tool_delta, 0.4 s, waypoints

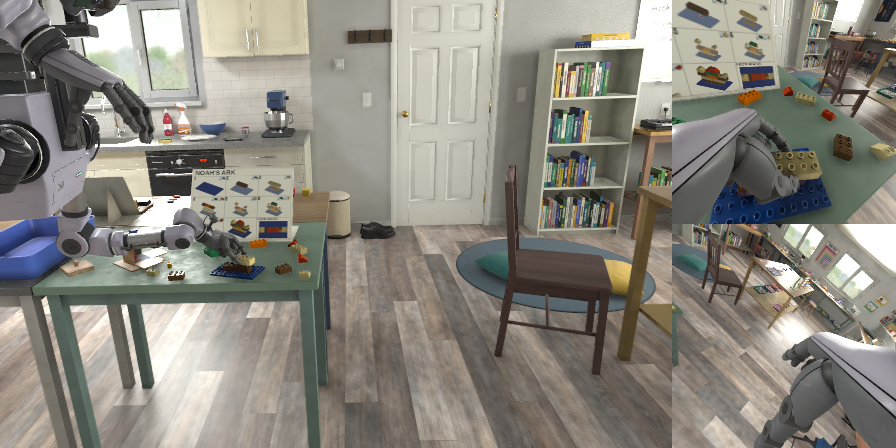R -370 103 802, 0 100 0, 99 0 17, 96, tips 15 -12 123, 26 105 124, 5 106 125, -16 106 122, -40 102 103. L -341 619 1537, 59 78 -22, -22 -11 -97, 15, tips 15 -25 124, 22 -66 126, 5 -45 63, -12 -43 56, -28 -39 51. Base. Camera 668, -1 31 95, 100 3 0

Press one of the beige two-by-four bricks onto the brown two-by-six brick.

R500500500 L496499507507502492485t502489497i499511497m500500500r500500500l500500500 B500500500
